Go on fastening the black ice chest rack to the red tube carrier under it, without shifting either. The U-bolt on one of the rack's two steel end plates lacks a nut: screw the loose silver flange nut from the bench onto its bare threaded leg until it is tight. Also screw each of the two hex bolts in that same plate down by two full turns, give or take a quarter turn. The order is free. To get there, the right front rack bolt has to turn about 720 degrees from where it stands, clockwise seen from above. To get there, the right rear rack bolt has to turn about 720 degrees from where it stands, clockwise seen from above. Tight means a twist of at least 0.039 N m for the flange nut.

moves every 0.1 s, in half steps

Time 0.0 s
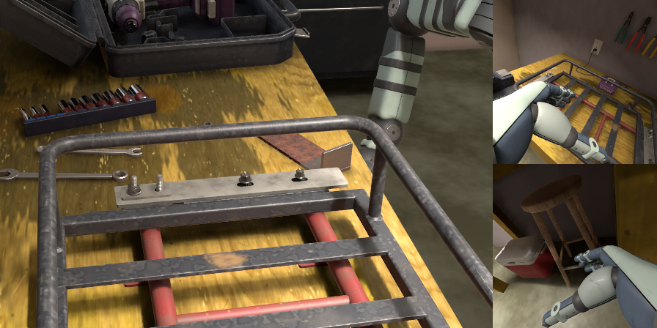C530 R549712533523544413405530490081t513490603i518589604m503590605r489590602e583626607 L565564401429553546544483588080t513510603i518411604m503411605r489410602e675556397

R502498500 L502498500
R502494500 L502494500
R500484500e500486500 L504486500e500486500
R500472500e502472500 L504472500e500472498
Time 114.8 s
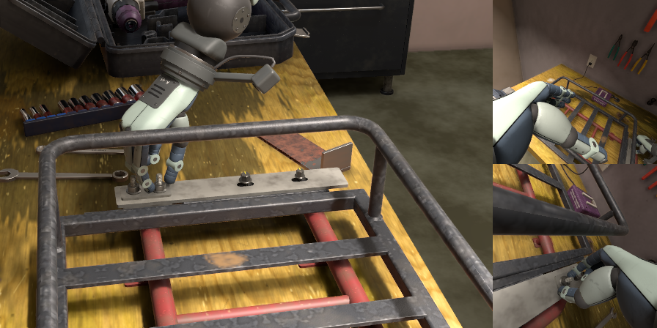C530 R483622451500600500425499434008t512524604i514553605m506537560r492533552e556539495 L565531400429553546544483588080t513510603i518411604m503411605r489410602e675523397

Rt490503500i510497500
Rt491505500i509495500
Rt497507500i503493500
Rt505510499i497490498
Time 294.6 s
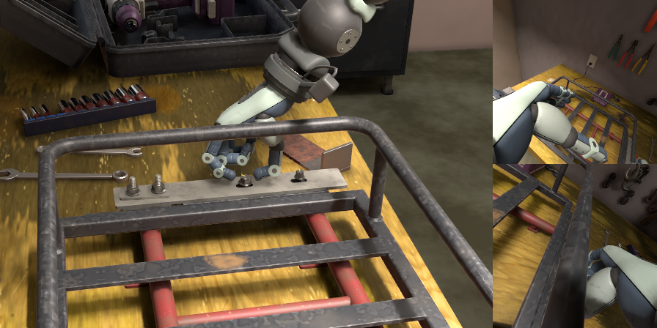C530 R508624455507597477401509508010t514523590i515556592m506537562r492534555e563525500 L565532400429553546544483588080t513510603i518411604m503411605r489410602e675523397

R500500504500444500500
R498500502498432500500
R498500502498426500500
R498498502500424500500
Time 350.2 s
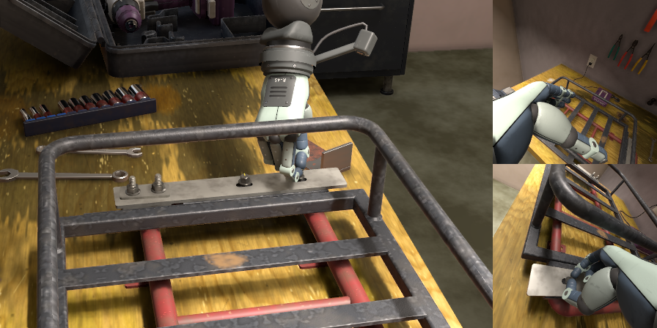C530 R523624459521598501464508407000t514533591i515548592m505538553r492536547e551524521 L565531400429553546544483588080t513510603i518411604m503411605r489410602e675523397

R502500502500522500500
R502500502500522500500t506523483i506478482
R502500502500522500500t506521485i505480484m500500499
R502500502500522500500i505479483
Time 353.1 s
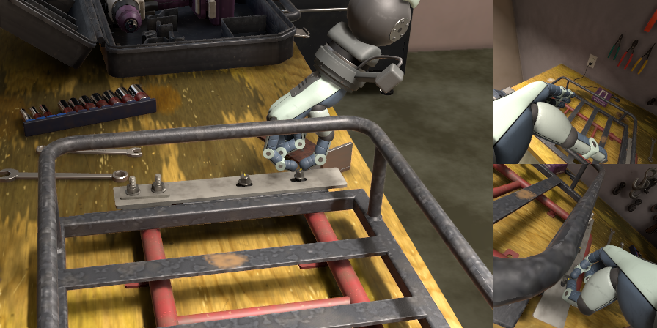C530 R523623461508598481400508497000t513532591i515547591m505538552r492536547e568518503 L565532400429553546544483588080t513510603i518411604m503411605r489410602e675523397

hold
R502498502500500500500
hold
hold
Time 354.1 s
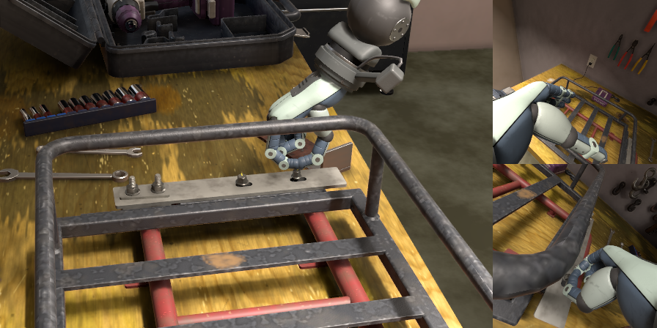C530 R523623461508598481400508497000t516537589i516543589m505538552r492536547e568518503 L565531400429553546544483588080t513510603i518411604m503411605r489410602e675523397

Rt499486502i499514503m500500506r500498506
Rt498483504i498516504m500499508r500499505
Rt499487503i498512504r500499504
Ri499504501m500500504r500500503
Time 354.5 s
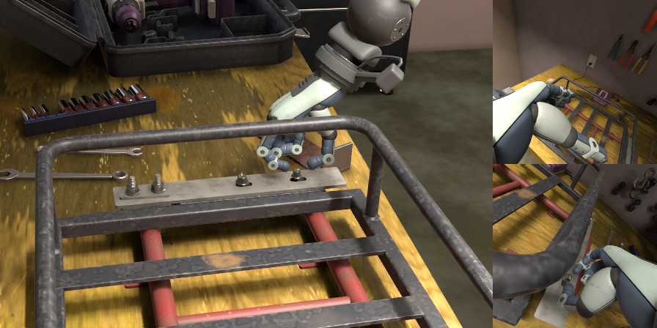C530 R523623461508598482400508497010t515524590i515556591m505537560r492534553e568518503 L565531400429553546544483588080t513510603i518411604m503411605r489410602e675523397

Rt500500499
Rt500501500i500499500r500500501
Rt500502500i500498500
hold
R500500498498488500500
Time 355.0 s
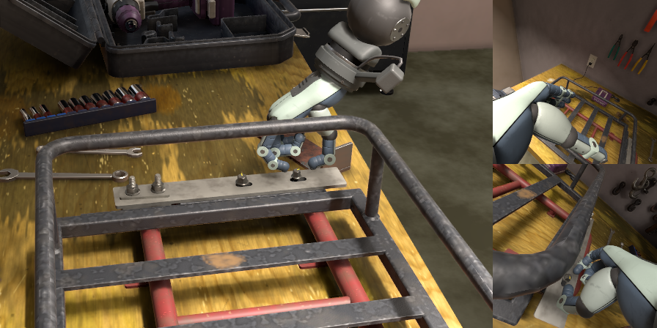C530 R523623460508598481400508496011t514523590i515556592m505537562r492534556e568518503 L565532400429553546544483588080t513510603i518411604m503411605r489410602e675523397

R502502494498474498500t500501500i500499500
R502502498500460498500
R500500500500448500500
R498500502500438500500t500501500i500499499
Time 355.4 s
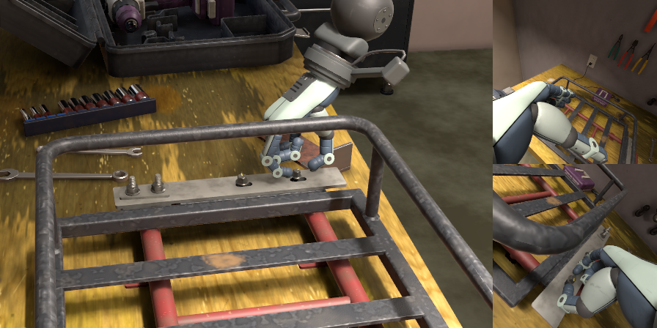C530 R524624459515598486407509463010t514524590i515556592m505537562r492534556e564518509 L565532400429553546544483588080t513510603i518411604m503411605r489410602e675523397

R498498502500434500500
R498498502498432502500i500499500
R500498502498432502500
R500500502500432500500
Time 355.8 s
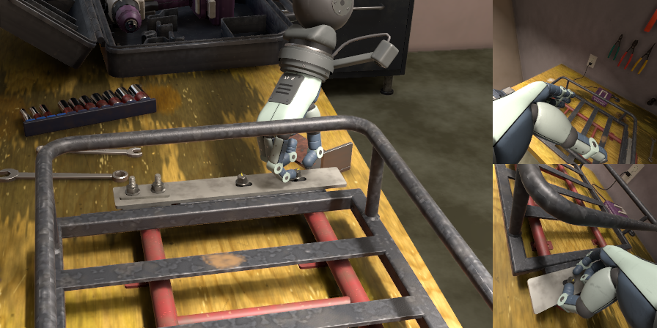C530 R523624459520598494437508422009t514524590i515555592m505537562r492534556e555520518 L565531400429553546544483588080t513510603i518411604m503411605r489410602e675523397

R500500500500432500500
R502500500500436500500
R502498500500444500500
R502498502500458500500
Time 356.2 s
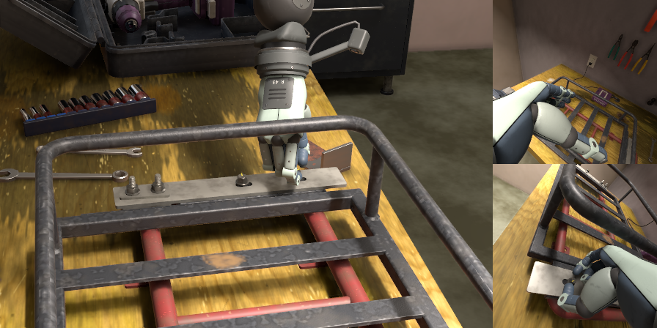C530 R523624459521598504478508403009t514524590i515555592m505537562r492534556e550526520 L565532400429553546544483588080t513510603i518411604m503411605r489410602e675523397

R502500502500472502500
R502498502500486502500
R502498500500496500500
hold
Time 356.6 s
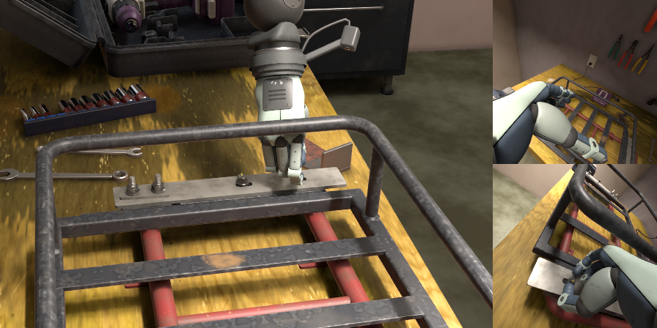C530 R523624459520598506487508401009t514524590i515555592m505537562r492534556e549527520 L565531400429553546544483588080t513510603i518411604m503411605r489410602e675523397

hold
R498500502
R496498504
R496498504
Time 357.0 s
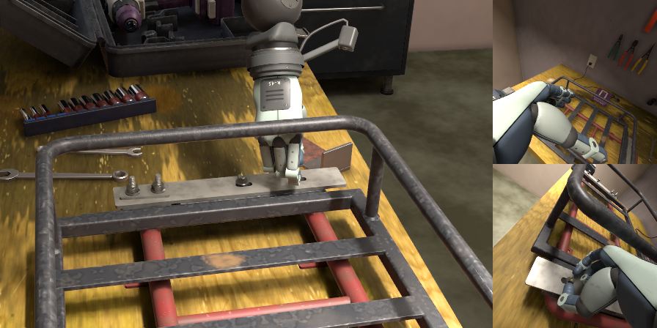C530 R522624459520598506487508401009t514524590i515555592m505537562r492534556e548528520 L565531400429553546544483588080t513510603i518411604m503411605r489410602e675523397

hold
hold
hold
R502498500500502500500t500502500i500496500
R504498500500504500500t500504500i500495500
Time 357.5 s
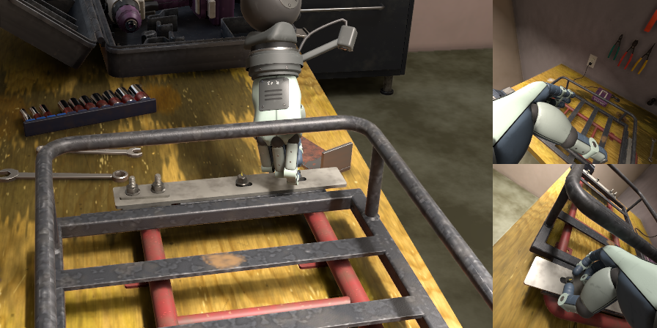C530 R522624459520598506486508401007t514525590i515553592m505537562r492534556e548528520 L565531400429553546544483588080t513510603i518411604m503411605r489410602e675523397

Ri500495500
Rt500503500i501495500
Ri501495500
Rt500502500i501495500
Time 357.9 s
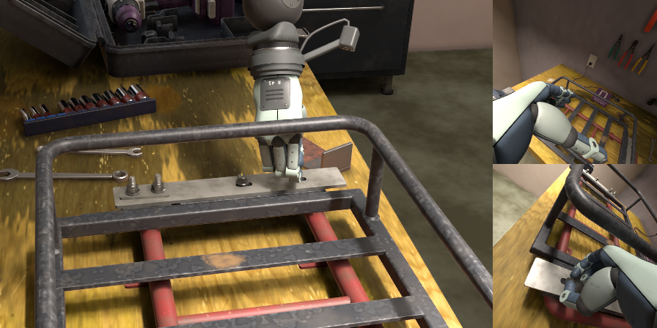C530 R523624459520598505485508401001t515529590i516548592m505537562r492534556e549527520 L565531400429553546544483588080t513510603i518411604m503411605r489410602e675523397

Rt500503500i500500499
Rt500504500
Rt500499500i500498499
R500500502500502500500t501508495i502488494m500500499r500500499
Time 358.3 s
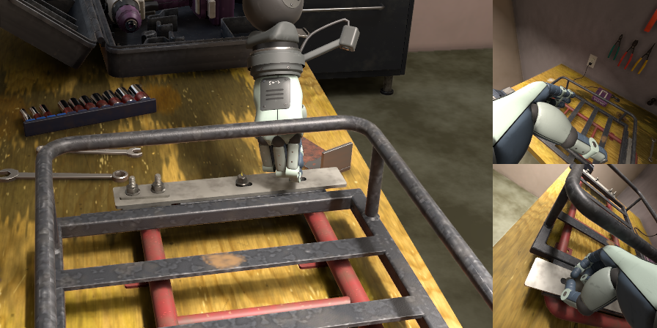C530 R523624459520598505485508401000t514531591i516548592m505537562r492534556e549527520 L565531400429553546544483588080t513510603i518411604m503411605r489410602e675523397

R500500502500508500500t502511493i503485492m500500497r500500497
R502500504500514500500i502487493
R502500504500518500500i503487492m500500497
R502500504500518500500t502513492m500500497r500500498
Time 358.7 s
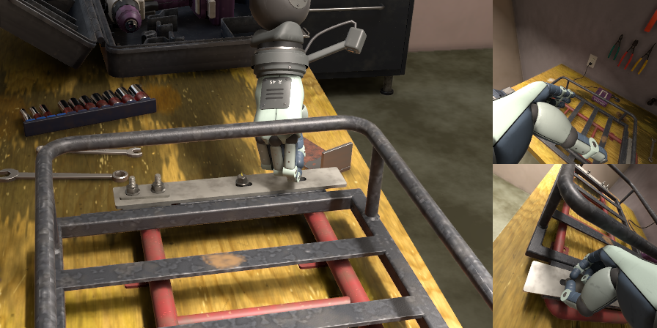C530 R523624459520598503474509404000t514530591i515546592m505537559r492534553e549526520 L565532400429553546544483588080t513510603i518411604m503411605r489410602e675523397

Rt502514492i502486491
Ri503486490r500501498
Rt503515491i503485490m500500499
hold
Rt503516490i503484489r500500499
hold
Rt503517489i503483488m500500499
R502500504
Rt504518488i504482487r500501499
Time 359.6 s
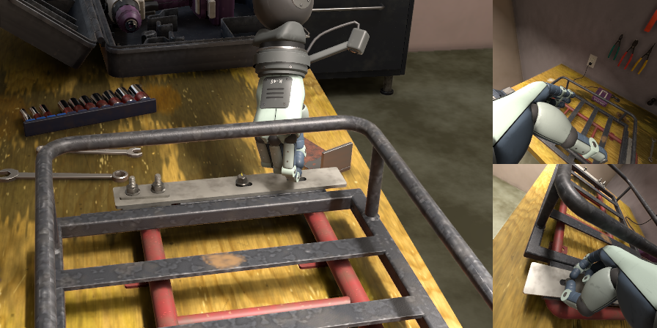C530 R522624459520598503472509404000t514530591i516546592m505537556r492535550e550526520 L565532400429553546544483588080t513510603i518411604m503411605r489410602e675523397

hold
Rt504519487i504481486m500500499
R502500504500502500500
Rt504520486i504480485
Ri505480484
Rt505521485i505480483r500500499
hold
Rt505522484i505479482m500501499
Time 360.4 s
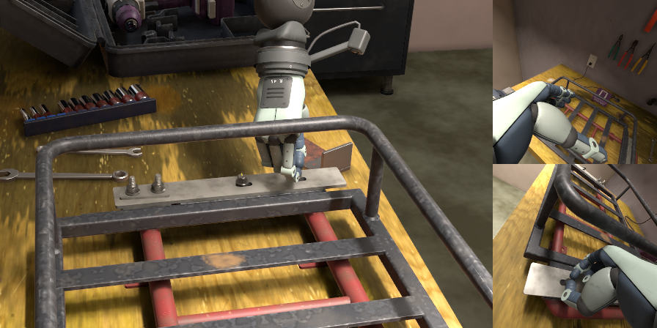C530 R523624459520598503471509405000t514530591i516546592m506538554r492536548e550525520 L565532400429553546544483588080t513510603i518411604m503411605r489410602e675523397

hold
Rt505523483i506478481
hold
Rt505524482i506477480r499500499
hold
Rt505524481i506477479m500500499
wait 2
R502500504500506500500
R502500504500512500500
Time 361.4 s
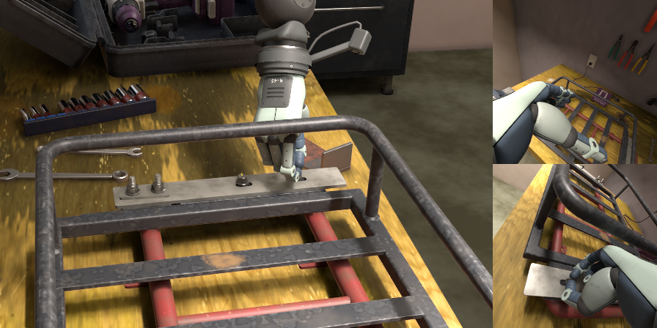C530 R523624459520598502469509405000t514531591i516547593m506538553r491536547e550525520 L565532400429553546544483588080t513510603i518411604m503411605r489410602e675523397

R502500504498514500500
R502502504498514500500
R502502504500514500500
R502500506500512500500
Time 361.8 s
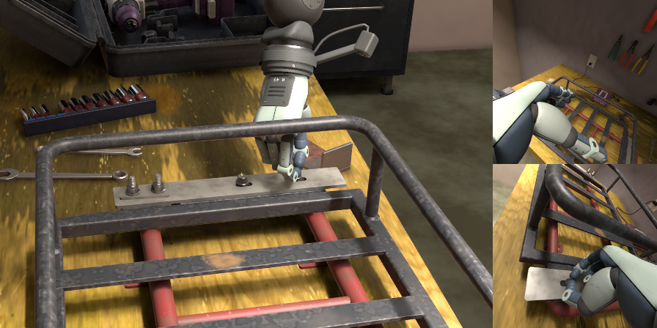C530 R523624459520598499459508409000t513531591i516547593m506538553r491536547e551524520 L565531400429553546544483588080t513510603i518411604m503411605r489410602e675523397

R502502506500512500500
R502502506500512500500
R502502506500512500500
R502502506500512500500
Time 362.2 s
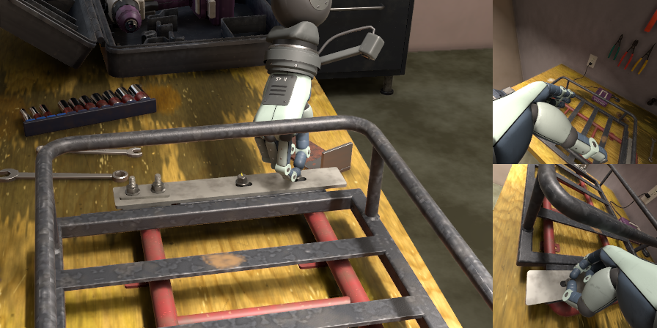C530 R523624459520598498452508413000t512531591i516547593m506538553r491536547e552523520 L565532400429553546544483588080t513510603i518411604m503411605r489410602e675523397

R500502506500512500500
R500502506500514500500
R500502506500516500500
R500502506500514500500
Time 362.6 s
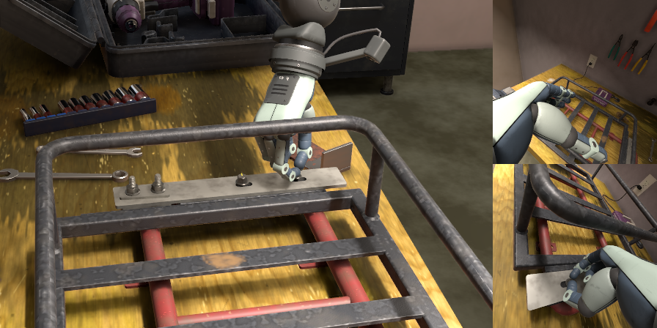C530 R523624459520598495443508418000t512531591i516547593m506538553r491536547e553522520 L565531400429553546544483588080t513510603i518411604m503411605r489410602e675523397

hold
Rt508524481
R500502506502502500500
hold
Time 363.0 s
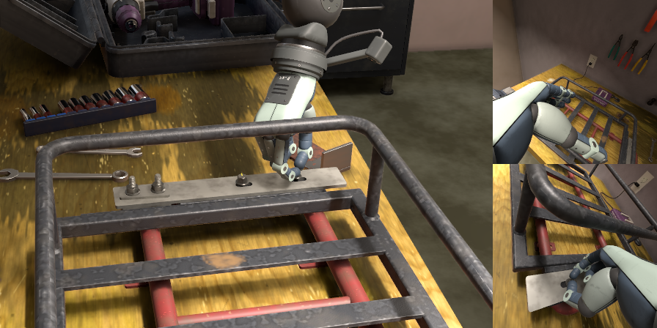C530 R523624459520598495441508420000t512531591i516547593m506538553r491536547e554522519 L565532400429553546544483588080t513510603i518411604m503411605r489410602e675523397

hold
R500502506500510498500
R500502506500522498500
R500502506500528500500
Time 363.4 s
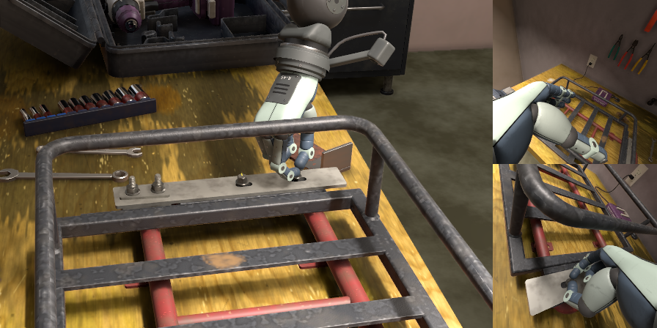C530 R523624459520598493433508426000t511531591i516547593m506538553r491536547e555521519 L565532400429553546544483588080t513510603i518411604m503411605r489410602e675523397

R499502508500530500500
R499502508500534500500
R499502508500538500500
R499502508500540500500t511524481i506476478
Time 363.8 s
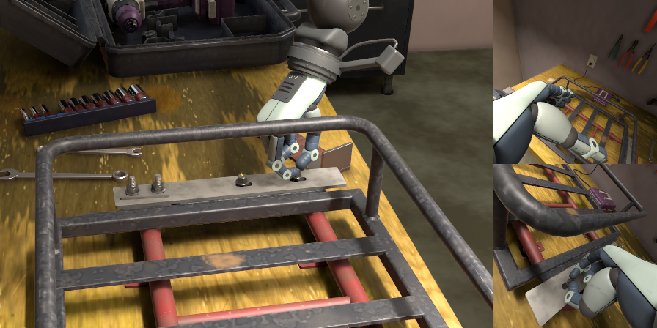C530 R523624459518598489419508442000t510531590i516547593m506538553r491536547e558519515 L565532400429553546544483588080t513510603i518411604m503411605r489410602e675523397

R499502508500540500500
R499502508500540500500
R499502510500540500500
R501502510500540500500
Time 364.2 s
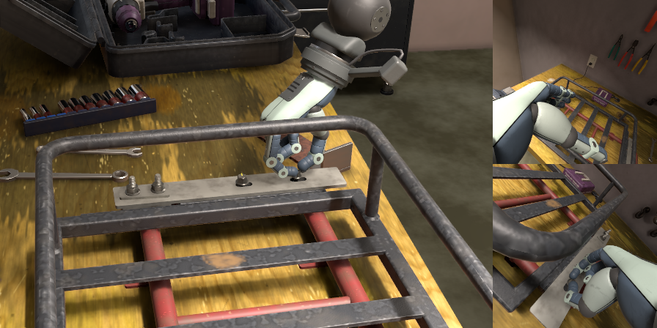C530 R523624458514598484406508468000t510531591i516546593m506538553r491536547e563518510 L565532400429553546544483588080t513510603i518411604m503411605r489410602e675523397

R501502510502540500500
R501502510502536498500
R499500514500532500500t507523481i505480481
Rt506523483i505479481
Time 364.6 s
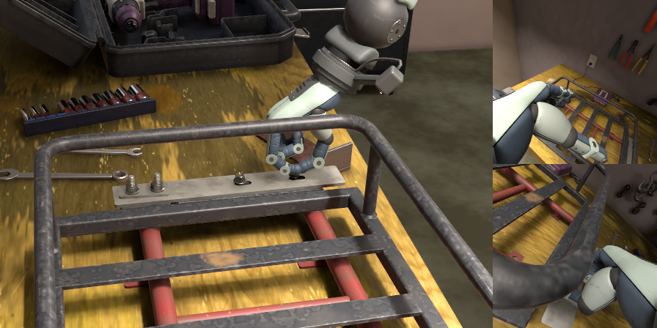C530 R523624459509598481401508494000t513534589i517541590m506538553r491536547e567519504 L565532400429553546544483588080t513510603i518411604m503411605r489410602e675523397

R499500510500506500500
Rt506523482
Rt507524481i506479479
R499500508
R502498506
R502494504
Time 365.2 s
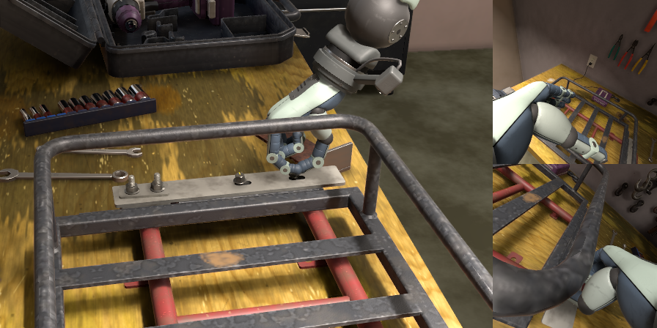C530 R523624459509598481400508496000t513535590i516541591m506538553r491536547e568519503 L565532400429553546544483588080t513510603i518411604m503411605r489410602e675523397

R502490504t507524480i506478478
R500488504
Rt504509495i502493494
Rt503508496i501494495m500499502r501500502
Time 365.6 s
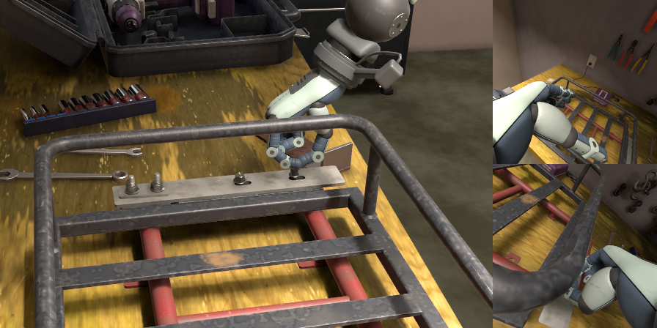C530 R523622459509598481400508497000t512535590i516541591m506538553r491536547e568518504 L565531401429553546545483588080t513510603i518411604m503411605r489410602e675523397

Rt504510495i502492494m500499503r501499503
Rt505518488i503485487 L500500502
Rt506519486i504484485r500500501
Rt506518487i504484486r500500499
Rt505517488i503485487m500501499r500501498
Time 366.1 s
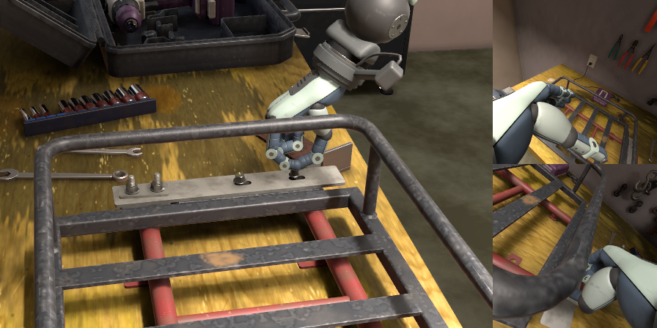C530 R523622459509598481400508496000t512535590i516541591m506537555r492535550e568518504 L565532400429553546544483588080t513510603i518411604m503411605r489410602e675523397

Rt504514490i503488490m500500498
Rt504510493i503491493m500500498r500501498
Rt503507495i502494495m500500498r500501498
Rt503504497i502497497m500500498
R500498502500496500500t502502498i501499498
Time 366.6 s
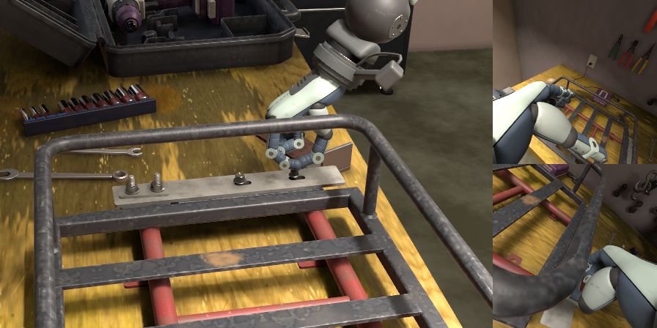C530 R523622459509598481400508496000t512535590i516541591m506537553r492536547e568518504 L565532400429553546544483588080t513510603i518411604m503411605r489410602e675523397

R500498504500488500500t502496499i500506500m500499503r500498503
R500498504500478500500t501489500i499512501m500499507r500498506
R500498504500470500500t501487502i499515502r500498508
R498496504498466500500t500490501i499510501m500500505r500498506
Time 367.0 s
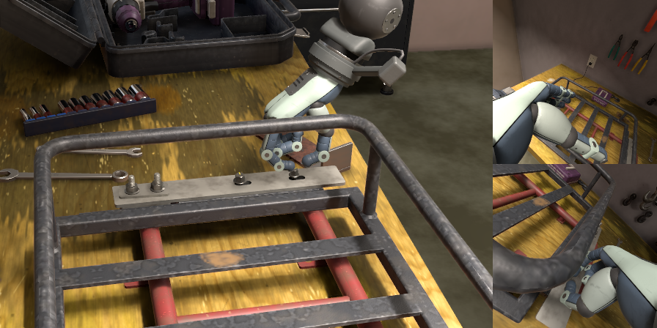C530 R523622459512598483402508481005t514526590i517553592m506536558r492534552e566517507 L565532400429553546544483588080t513510603i518411604m503411605r489410602e675523397

R498496504498464500500t500496500m500501504r500499504
R498498504500462500500i498500500
R498498504500462500500 L502498502
R498500504500464500500
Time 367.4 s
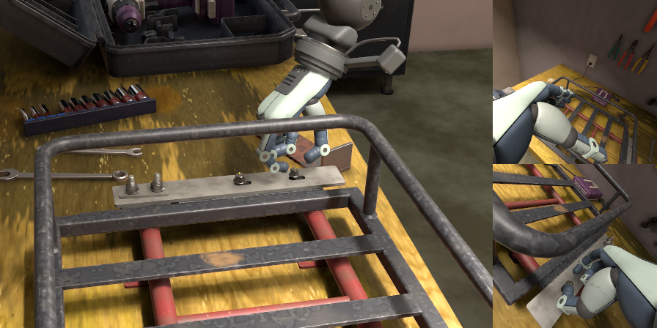C530 R522622459516598487411509454012t514522590i515556592m506537562r492533556e561517514 L565532400429553546544483588080t513510603i518411604m503411605r489410602e675523397

R498500504500464502500t500501501
R500500504500464500500i500499500
R500500504500464500500
R498500502498464500500t500501500
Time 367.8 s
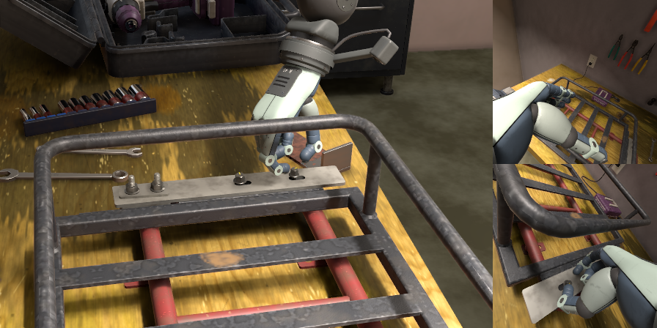C530 R522622459519598492427508432011t514523591i515556592m506537562r492533556e557519518 L565531400429553546544483588080t513510603i518411604m503411605r489410602e675523397

R498502502500464500500
R500502502500464500500
R502502502500464500500
R502502502500464500500
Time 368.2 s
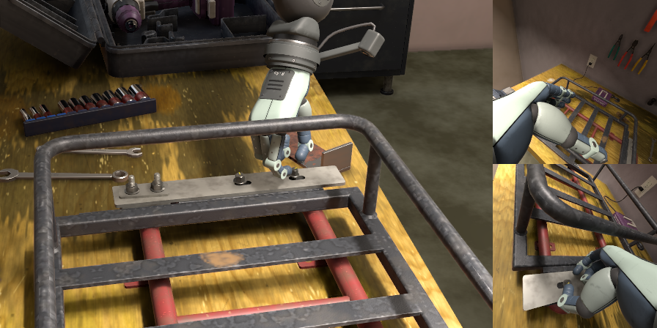C530 R522623460521598497449509414010t514524591i515555592m506537562r492533556e553522521 L565531400429553546544483588080t513510603i518411604m503411605r489410602e675523397

R500502502500464500500
R500502502500464500500
R502502502500464500500
R502502500500468500500
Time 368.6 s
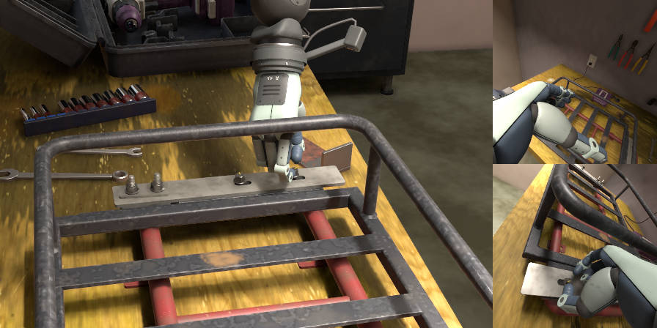C530 R522623460520598503475509404010t514524591i515555592m506537562r492533556e549526521 L565531400429553546544483588080t513510603i518411604m503411605r489410602e675523397

R502502500500476500500
R502500502498486500500
R502500502498494500500
R502500502500498500500
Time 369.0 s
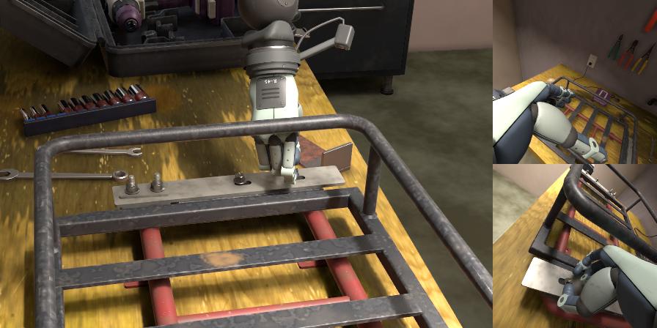C530 R522624460520598505487508401010t514524591i515555592m506537562r492533556e548528521 L565531400429553546544483588080t513510603i518411604m503411605r489410602e675523397

hold
hold
hold
R500500502500502500500t500502500i500496500
R502500504t501504500i501494500
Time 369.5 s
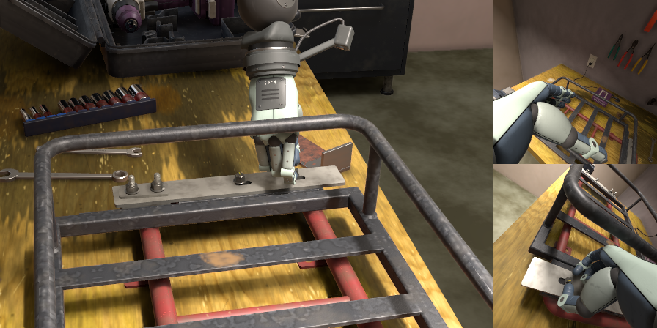C530 R522624460520598506486509401008t514525591i515553592m506537562r492533556e548528521 L565531400429553546544483588080t513510603i518411604m503411605r489410602e675523397

hold
Ri501494500
Rt500502500i500494500
Rt500502500i501494500
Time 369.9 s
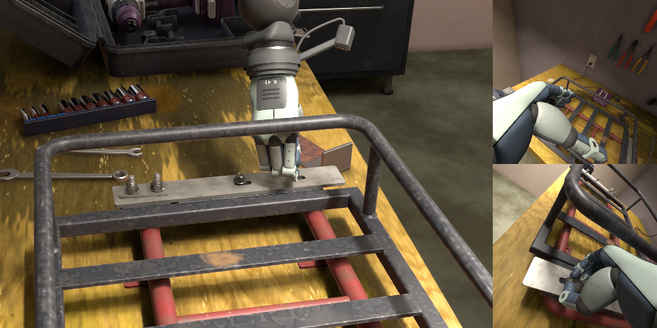C530 R522624460520598506486508401001t515528591i515547593m506537562r492533556e548528521 L565531400429553546544483588080t513510603i518411604m503411605r489410602e675523397

Rt500503500i500500499
Rt500504500
Rt500504500
R502498502500502500500t500503498i501494498r500501499
